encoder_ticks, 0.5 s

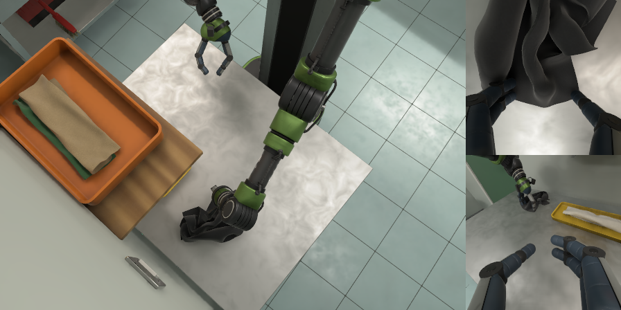R joints -9 -41 124 66 -70 24, 313 -39 1008, 69 47 -54, 57 -82 0, 24, tips 0 -21 145, 12 20 146, -12 20 147. L joints 11 29 43 35 -90 60, 585 256 838, 1 2 -100, -23 -97 -2, 86, tips 0 53 145, 12 -50 146, -12 -50 147. Torso joints 773. Base. Camera 726 415 2141, -21 -19 -96, -66 75 0
1950,1581,3462,2800,1254,2323,24,0,-21,145,12,20,146,-12,20,147,2171,2375,2542,2444,1024,2736,86,0,53,145,12,-50,146,-12,-50,147,773,0,0,2048

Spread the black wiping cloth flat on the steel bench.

1950,1581,3462,2800,1255,2322,24,0,-21,145,12,21,146,-12,19,146,2170,2355,2606,2444,989,2762,87,0,53,146,12,-51,146,-12,-51,147,773,0,0,2048
